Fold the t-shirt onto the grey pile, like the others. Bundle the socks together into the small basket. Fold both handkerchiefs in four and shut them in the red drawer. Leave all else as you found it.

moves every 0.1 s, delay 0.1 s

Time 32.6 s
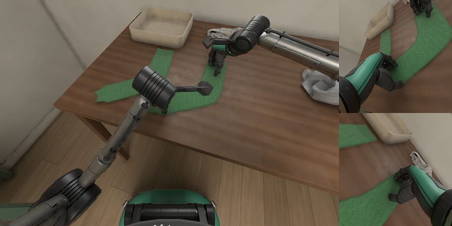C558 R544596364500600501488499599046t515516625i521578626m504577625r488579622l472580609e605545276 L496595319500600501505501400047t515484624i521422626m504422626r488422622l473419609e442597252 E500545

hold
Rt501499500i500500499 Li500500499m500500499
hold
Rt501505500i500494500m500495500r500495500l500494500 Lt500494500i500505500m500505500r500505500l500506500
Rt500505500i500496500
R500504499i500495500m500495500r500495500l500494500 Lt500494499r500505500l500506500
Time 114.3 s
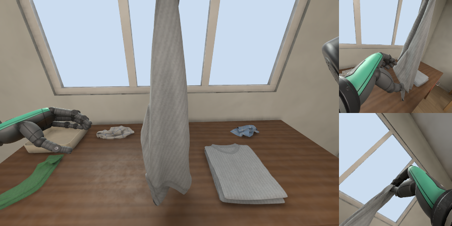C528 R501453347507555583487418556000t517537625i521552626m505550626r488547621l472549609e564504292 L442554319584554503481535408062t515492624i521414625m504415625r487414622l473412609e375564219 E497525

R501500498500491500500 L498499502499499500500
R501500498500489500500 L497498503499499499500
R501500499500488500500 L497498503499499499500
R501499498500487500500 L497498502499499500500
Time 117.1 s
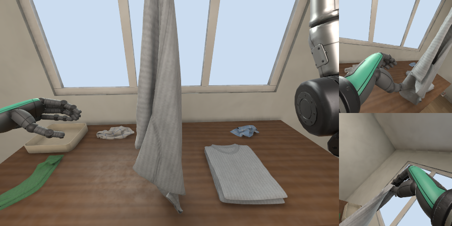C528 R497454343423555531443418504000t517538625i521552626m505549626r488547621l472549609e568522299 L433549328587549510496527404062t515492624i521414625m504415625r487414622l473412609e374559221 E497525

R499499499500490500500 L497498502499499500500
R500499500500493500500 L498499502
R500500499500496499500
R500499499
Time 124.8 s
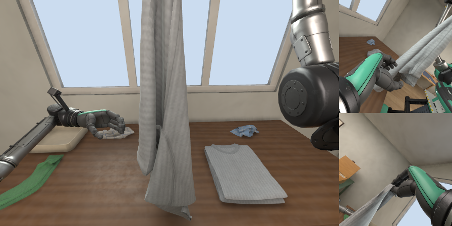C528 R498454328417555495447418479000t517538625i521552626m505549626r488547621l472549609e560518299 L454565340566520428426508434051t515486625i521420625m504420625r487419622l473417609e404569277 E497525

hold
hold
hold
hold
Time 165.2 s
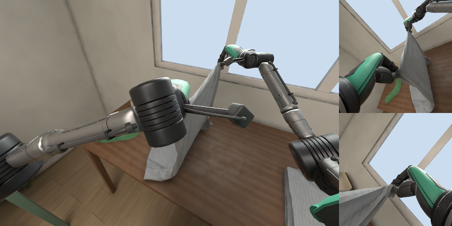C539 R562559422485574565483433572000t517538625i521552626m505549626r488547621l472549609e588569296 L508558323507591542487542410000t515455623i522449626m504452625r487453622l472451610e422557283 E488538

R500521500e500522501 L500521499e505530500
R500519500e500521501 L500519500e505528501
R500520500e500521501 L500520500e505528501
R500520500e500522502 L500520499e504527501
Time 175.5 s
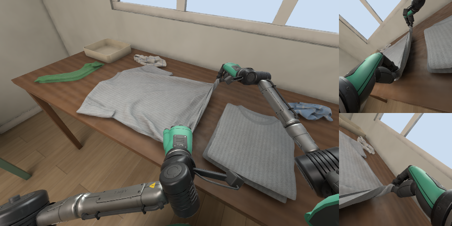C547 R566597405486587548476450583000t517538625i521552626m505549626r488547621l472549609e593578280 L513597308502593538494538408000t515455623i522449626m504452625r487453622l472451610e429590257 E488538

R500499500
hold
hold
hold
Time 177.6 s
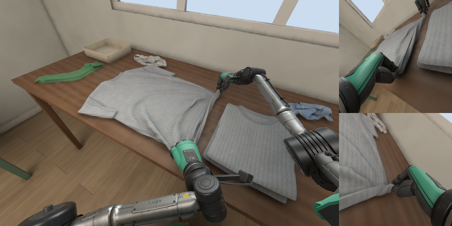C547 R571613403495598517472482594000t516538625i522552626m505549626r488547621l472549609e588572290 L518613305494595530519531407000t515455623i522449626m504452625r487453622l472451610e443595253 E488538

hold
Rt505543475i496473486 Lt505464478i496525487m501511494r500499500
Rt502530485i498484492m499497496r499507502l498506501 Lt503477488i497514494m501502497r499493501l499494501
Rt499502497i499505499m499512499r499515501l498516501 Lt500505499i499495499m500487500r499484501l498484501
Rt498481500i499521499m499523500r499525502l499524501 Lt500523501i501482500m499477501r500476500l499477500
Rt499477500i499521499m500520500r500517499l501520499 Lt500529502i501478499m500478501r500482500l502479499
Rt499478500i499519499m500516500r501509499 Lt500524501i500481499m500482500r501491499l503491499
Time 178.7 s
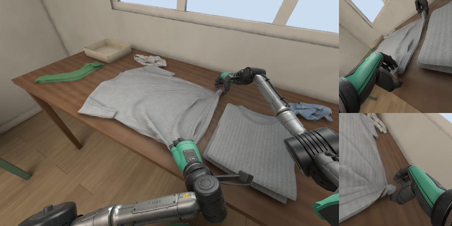C547 R571613403495598517472482594043t515517624i521576625m504575625r487574622l472577610e588572290 L518613305494595530519531407042t515482624i521425625m504425625r488426622l473424609e443595253 E488538

hold
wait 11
R503495500 L501495496
R506488500 L503489492
R508480500501500500500 L504484490500502500500
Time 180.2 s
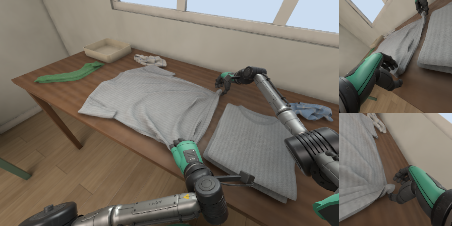C547 R572612403495598517472482594042t515518624i521575625m504575625r487575622l473577610e588572289 L518611304494595530519531407040t515481624i521426625m504426625r488425621l473424609e443595253 E488538

R507476499502501500500 L504480492500504500500
R504474496504502501500 L502478496501506500500
R501474495505503501500 L501478498501507500500
R500474493505503501500 L501479500501508500500e494493510
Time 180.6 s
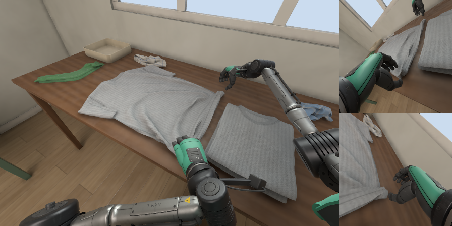C547 R574602403495598521474478594042t515518624i521575625m504575625r487575622l473577610e592570288 L519603301496595532513532406040t515481624i521426625m504426625r488425621l473424609e444594254 E488538

R499473492506503502500 L502479502501509500500
R496473489506503502500 L502479503501509500500
R495474488505503501500 L503480504501509500500
R495479488504502501500 L503483505501507500500
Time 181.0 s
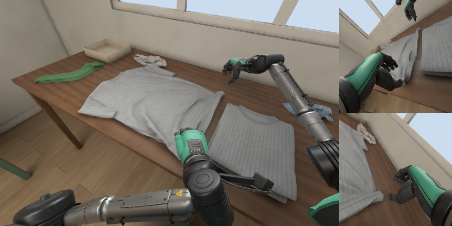C547 R573590399494595530479469593042t515518624i521575625m504575625r487575622l473577610e597571283 L520594302500594533500533406040t515481624i521426625m504426625r488425621l473424609e442591258 E488538

R495485491503501501500 L502488504501505500500
R498492495 L501494502501503500500
L500498501
hold
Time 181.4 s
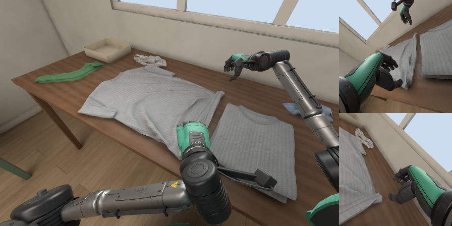C547 R572585396494594534481466592042t515518624i521575625m504575625r487575622l473577610e600571280 L521589304502594534494534406040t515481624i521426625m504426625r488425621l473424609e441590260 E488538

R499500500
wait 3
L501501500
hold
hold
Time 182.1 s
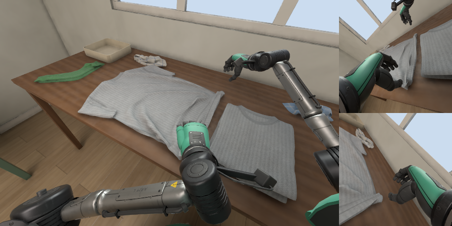C547 R571585396493594533481466592042t515518624i521575625m504575625r487575622l473577610e600571280 L521590304502594534494534406040t515481624i521426625m504426625r488425621l473424609e441590260 E488538

hold
R497499494 L492497506499500500500
R493498488 L483495513498500500500
R489497482500499500500 L472493520498500500500
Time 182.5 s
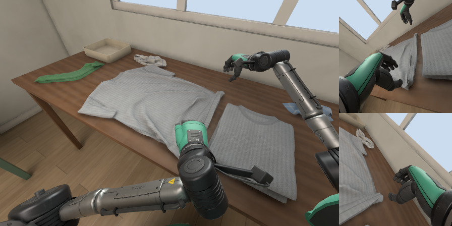C547 R570584394493594533481466592042t515518624i521575625m504575625r487575622l473577610e600572279 L519589306502594533494533406040t515481624i521426625m504426625r488425621l473424609e440590260 E488538

R486496478499498500500 L465491525497499500500
R486497476499497500500 L463490526497499500500e473492501
R486497476499497500500 L463490525497500500500
R487497477499498500500 L463491524497500500500
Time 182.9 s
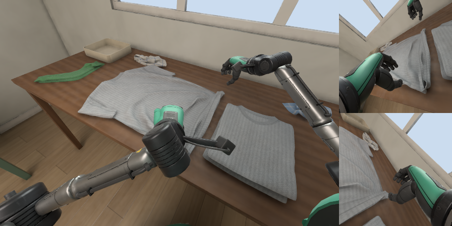C547 R565583385492594533478466592042t515518624i521575625m504575625r487575622l473577610e604573274 L505586316502596529495529405040t515481624i521426625m504426625r488425621l473424609e430588260 E488538

R487498478499498500500 L463492523497499500500
R488498479499497500500 L463493522497499501500
R489498480499497500500 L464494521497499501500
R490498482499497500500 L465496520497499500500
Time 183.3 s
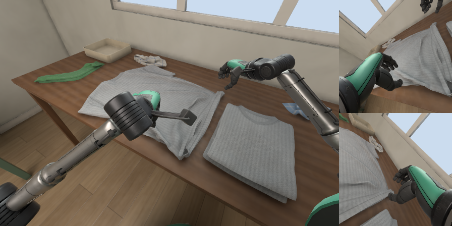C547 R559582375491594532475467591042t515518624i521575625m504575625r487575622l473577610e608573269 L489583326501597524495524403040t515481624i521426625m504426625r488425621l473424609e420585258 E488538

R490499483498498500500e507496493 L466497519497500500500
R491499483498498500500 L466498516498499500500
R492499484499498500500 L465499514
R493500485499498500500 L464499510499499500500e479493489
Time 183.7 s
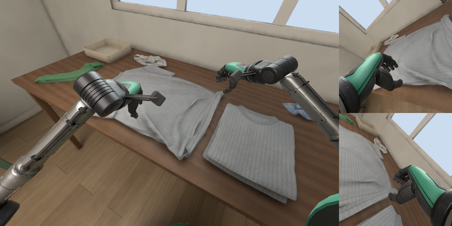C547 R555582368490595530472469591042t515518624i521575625m504575625r487575622l473577610e611572265 L474582333501598521496521402040t515481624i521426625m504426625r488425621l473424609e413582256 E488538

R493500485499498499500 L462499506499498500500e477493487
R494499485499498499500 L460499502
R494500485 L459500498499498500500
R495500485499499500500 L458500494
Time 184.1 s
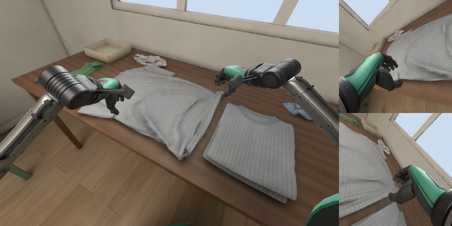C547 R553582361491595529469470590042t515518624i521575625m504575625r487575622l473577610e612571262 L457582335501598519498519402040t515481624i521426625m504426625r488425621l473424609e403579250 E488538

R496500485498498500500 L458500491500498500500
R497499486 L456499488500498500500
R497500487499498500500 L455499485
R498500487499498499500 L455500482499499500500
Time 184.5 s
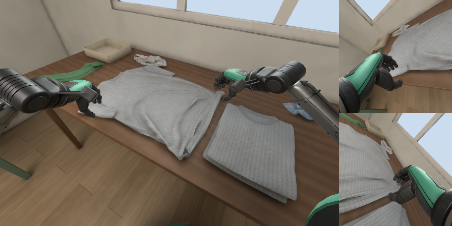C547 R551582355490596527467471590042t515518624i521575625m504575625r487575622l473577610e614571258 L438582331500598519501519402040t515481624i521426625m504426625r488425621l473424609e393576238 E488538

R499500487 L454500480499498500500
R500499489499499500500 L454500478499498500500
R500500490499498500500 L455500477499498501500
R500500492 L464499480e484469463
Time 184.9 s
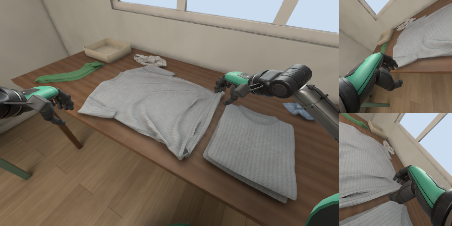C547 R551582350490596525465473590042t515518624i521575625m504575625r487575622l473577610e615571255 L418582322500598518503518402040t515481624i521426625m504426625r488425621l473424609e383569220 E488538

R501500495499499500500 L475499486
R501500498 L487499493
L495500498
R500500500
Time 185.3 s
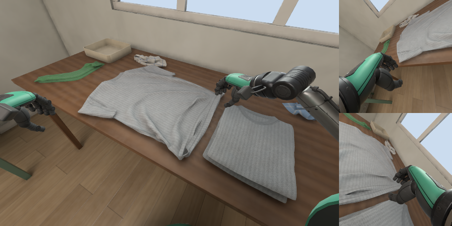C547 R551582348490596525464473589042t515518624i521575625m504575625r487575622l473577610e616571253 L409582317499598518504518402040t515481624i521426625m504426625r488425621l473424609e378559208 E488538

hold
R500498499 L500499499
R500494499e500495500 L500494499e501496500
R500486500e499489500 L500486499e502491500
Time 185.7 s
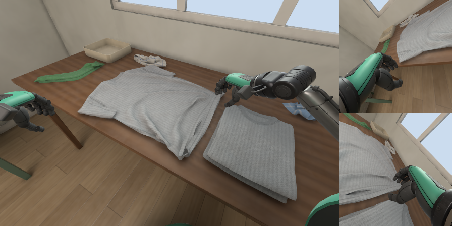C547 R551582348490596524464473589042t515518624i521575625m504575625r487575622l473577610e616571253 L409582317499598517504517402040t515481624i521426625m504426625r488425621l473424609e378559208 E488538

R501478500e498482499 L500478500e503485500
R501474499501500500500e498478499 L501474499e503481501
R500473499e499477500 L501472499e502480501
R500477500e499479501 L500477500e502482500
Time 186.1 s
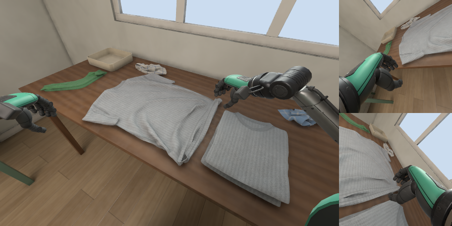C545 R550581352490596525464473589042t515518624i521575625m504575625r487575622l473577610e614573257 L408581320499598518504518402040t515481624i521426625m504426625r488425621l473424609e378562212 E488538

R500481500e499480500 L500481501e503484499
R500482500e499480499 L500482501e503484499
R500481500e498480500 L500481500e503483499
R500481500499500500500e498480500 L500482499e503483499
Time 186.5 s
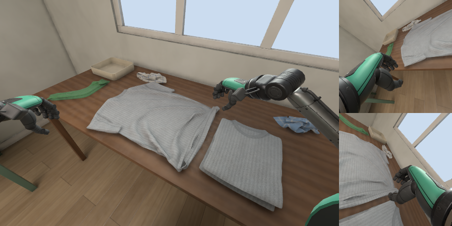C543 R549582355490596525464473589042t515518624i521575625m504575625r487575622l473577610e613574260 L407582324499598518504518402040t515481624i521426625m504426625r488425621l473424609e379565216 E488538

R500484500e498481499 L500484500e503483499
R500489500e498483497 L500489500e503485498
hold
R500500500 L500501500
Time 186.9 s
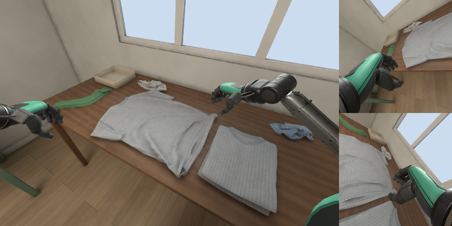C541 R549585358490596524464474589042t515518624i521575625m504575625r487575622l473577610e612575262 L407585326499598517504517402040t515481624i521426625m504426625r488425621l473424609e379567218 E488538

hold
hold
hold
L500498500
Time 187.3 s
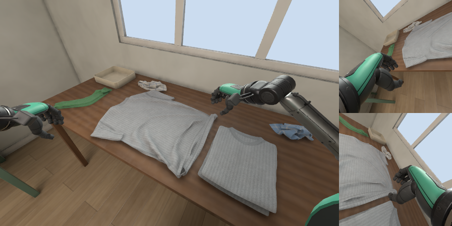C542 R549586358490596524464474589042t515518624i521575625m504575625r487575622l473577610e612575262 L407586326499598517504517402040t515481624i521426625m504426625r488425621l473424609e380566217 E488538

B501505496
B503513488
B506522480
B509530473
